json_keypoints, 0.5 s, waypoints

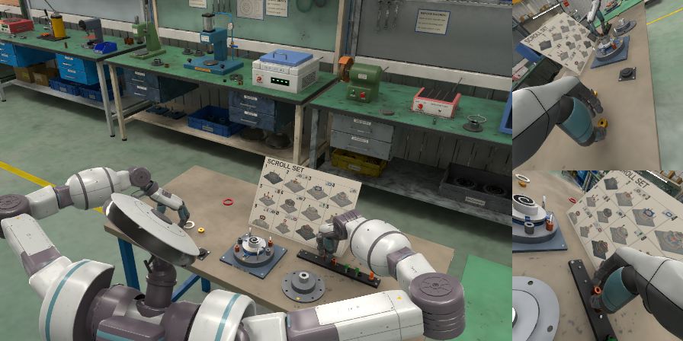R 722 -352 43, 0 0 -100, 89 45 0, 21, tips 21 37 154, 34 79 155, 9 78 154. L 722 274 44, 0 0 -100, -35 94 0, 31, tips 21 -32 153, 34 -83 154, 9 -84 155. Base. Camera -525 -457 1104, 83 25 -50, 29 -96 0
{"right": {"points": [722.7, -351.3, 162.5, 703.8, -360.8, 42.6, 740.6, -342.4, 42.4], "thumb": [21.0, 37.0, 153.6], "index": [34.1, 78.6, 154.6], "middle": [9.4, 78.5, 154.4]}, "left": {"points": [721.4, 274.6, 163.6, 713.1, 298.1, 43.5, 730.8, 250.4, 43.7], "thumb": [21.3, -32.3, 152.8], "index": [33.6, -83.4, 154.1], "middle": [9.0, -83.6, 154.5]}, "base": [0.0, 0.0, 0.000]}

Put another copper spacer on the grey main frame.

{"right": {"points": [722.6, -351.1, 163.3, 709.8, -357.7, 43.4, 734.8, -345.2, 43.3], "thumb": [21.0, 45.3, 153.6], "index": [34.1, 72.2, 154.7], "middle": [9.4, 72.5, 154.4]}, "left": {"points": [721.3, 274.7, 163.7, 713.1, 298.1, 43.5, 730.7, 250.5, 43.8], "thumb": [21.4, -33.0, 153.0], "index": [33.7, -84.0, 154.2], "middle": [8.7, -83.3, 154.1]}, "base": [-0.1, -0.1, 0.000]}
